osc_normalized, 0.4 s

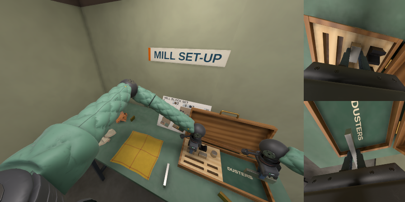R 602 -424 972, -2 -22 -98, 100 -5 0, 14. L 656 -72 907, 0 0 -100, 100 -5 0, 25. Base. Head 22 32. Camera 149 28 1610, 78 32 -54, 37 -93 -1

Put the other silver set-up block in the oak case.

[0.000, 0.000, 0.000, 0.000, 0.000, 0.000, 0.87, -0.003, 0.002, -0.025, 0.000, 0.000, 0.000, 0.99, 0.000, 0.000, 0.000, 0.000, 0.000]
